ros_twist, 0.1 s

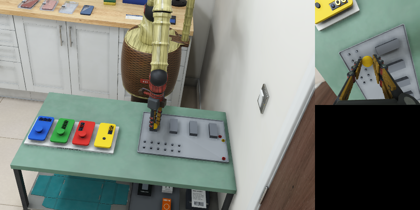R 587 110 99, 0 1 -100, -96 28 0, 36. Base. Camera 1853 207 1220, -78 -6 -62, -14 99 9

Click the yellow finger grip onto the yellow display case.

twist: {linear: {x: 0.086, y: -0.217, z: 0.001}, angular: {x: -0.03, y: -0.01, z: -0.43}}
gripper: {position: 0.027}
cmd_vel: {linear: {x: 0.000, y: 0.000}, angular: {z: 0.00}}
